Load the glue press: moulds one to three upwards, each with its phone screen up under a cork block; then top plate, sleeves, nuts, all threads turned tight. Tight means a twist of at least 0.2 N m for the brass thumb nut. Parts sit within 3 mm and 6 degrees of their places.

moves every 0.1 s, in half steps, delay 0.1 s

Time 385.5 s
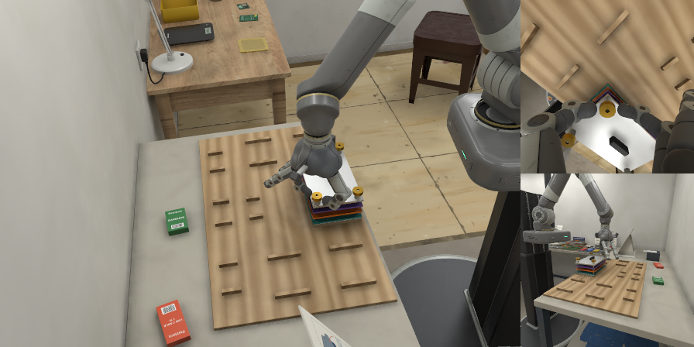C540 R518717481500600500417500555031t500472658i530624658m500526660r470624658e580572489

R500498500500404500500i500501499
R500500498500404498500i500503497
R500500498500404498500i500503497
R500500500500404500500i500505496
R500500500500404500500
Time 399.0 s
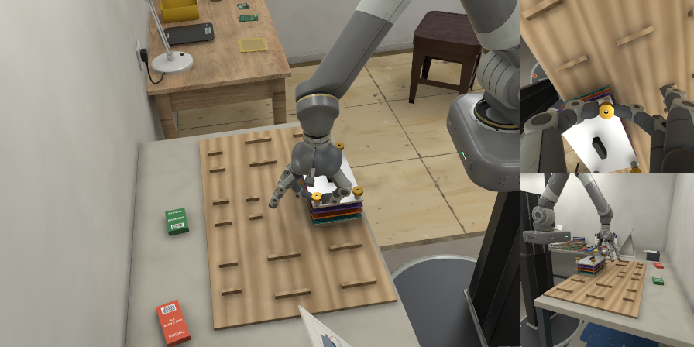C540 R517718481500600500407500537018t500477657i530598675m500518659r470596676e579572493

R504498501500536500500t500501500m500499500r500502499
Rt500499500m500501500
Rt500497500m500501500
Rt500496499m500502499
Rt500495500i500508496m500505499r500509495
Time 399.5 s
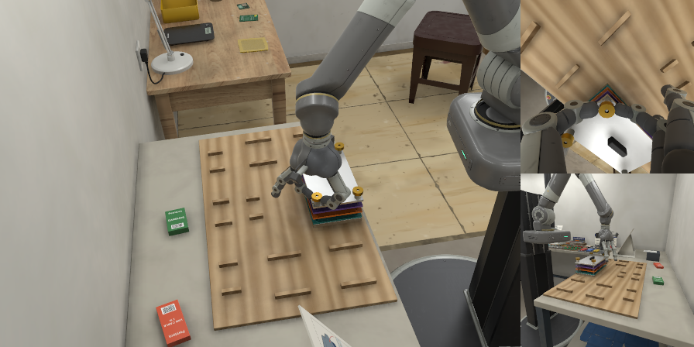C540 R518718481500600500420500559024t500474658i530599675m500521661r470597675e580572489

Rt500497500i500516491m500506499r500517490
Rt500499500i500516490r500519488
R500500500500494500500t500501500i500515488m500502500r500517488
R500500500500458500500i500510492r500512491
R500500500500420500500i500511491m500499500
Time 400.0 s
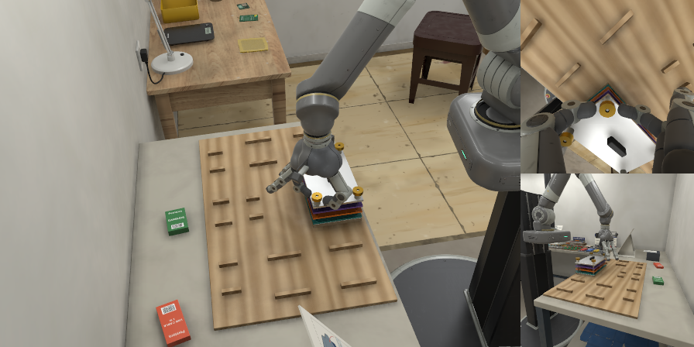C540 R518718481500600500416500554032t500471658i530615665m500527660r470619662e580572489

R498500500500404500500i500507494r500504497
R498500499500402500500i500504496
R500500498500402500500
R502500500500410500500t500504500m500496500
R500500502500446500500t500505500i500501499r500501499
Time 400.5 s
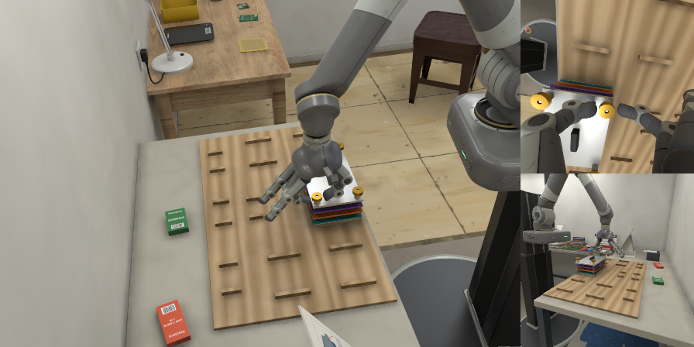C540 R518718481500600500406500466031t500472658i530624658m500526660r470624658e578572496

R500500500500482500500m500496500
Rt500503500m500496500
Rt500498500m500496500
R500498500500504500500t500498500m500500501
R500500500500504500500t500505497i500497503m500490495r500499500
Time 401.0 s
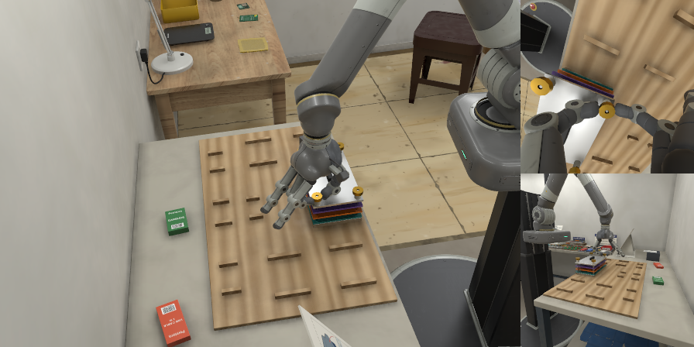C540 R518718480500600500413500451022t500475658i530624657m500521660r470623658e578572498

R500500502500512500500t500513493i500493506m500480488r500496503
R500500502500520500500t500518490i500493506m500473482r500493506
R500498502500528500500t500516491i500492506m500475484r500494505
R500498502500534500500t500517491i500492506m500473484r500495504
R500498502500536500500t500517492i500492506r500495503
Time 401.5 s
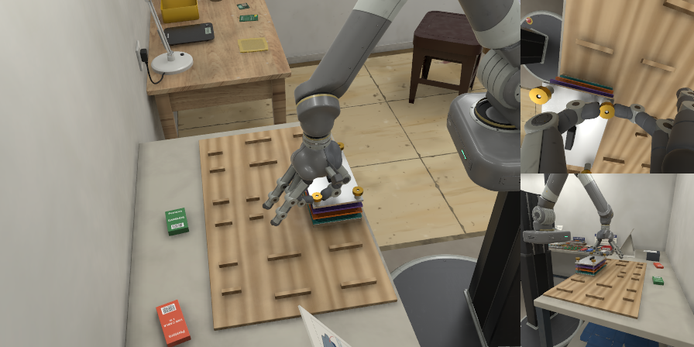C540 R518718481500600500405500468017t500478656i530616664m500518658r470614666e578572497

R500498502500534500500i500492505r500496503
R500498502500522500500i500492505r500497502
Ri500492505r500495503
Ri500492505r500498501
Rr500498501
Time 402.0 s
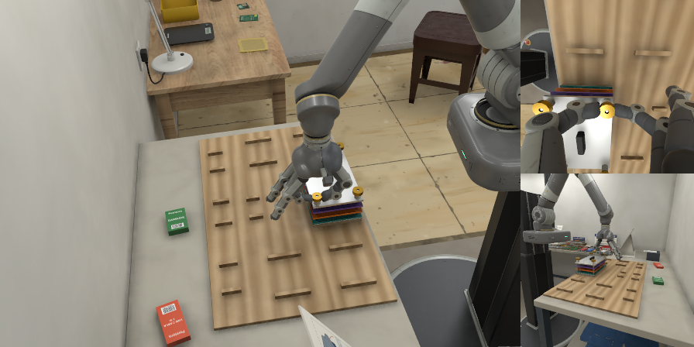C540 R518718481500600500401500487017t500478657i530604672m500519659r470606671e578572495

Rt500516491r500497502
hold
hold
R500498502500514500500
R500498502500526500500r500501499
